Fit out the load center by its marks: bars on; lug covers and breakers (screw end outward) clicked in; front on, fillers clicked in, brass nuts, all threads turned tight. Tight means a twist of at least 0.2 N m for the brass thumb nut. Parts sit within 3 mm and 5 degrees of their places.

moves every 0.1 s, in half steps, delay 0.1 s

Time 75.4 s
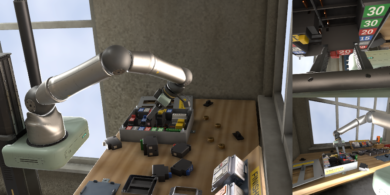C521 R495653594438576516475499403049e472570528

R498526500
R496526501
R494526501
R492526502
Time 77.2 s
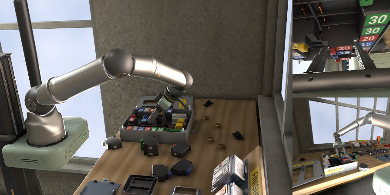C521 R495655594438577516475499403057e473573527

R497462447468536483500
R498482425458554474500
R499500418457562471500
R498514416461566470500
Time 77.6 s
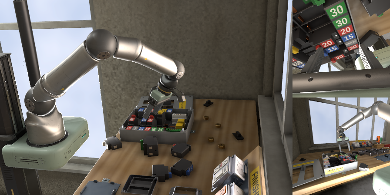C521 R494648582455588512445483418072e461556525

R498520415465568469500
R498524415470570466500
R500528418476570464500
R501530428483562469500
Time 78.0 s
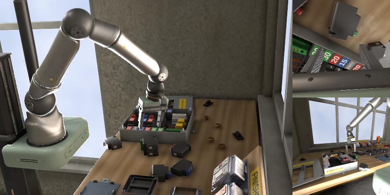C521 R494653563483599505408486463072e444538527

R500530445489548476500
R499522467493528485500
R499508488497512495500
R502502498500502498500
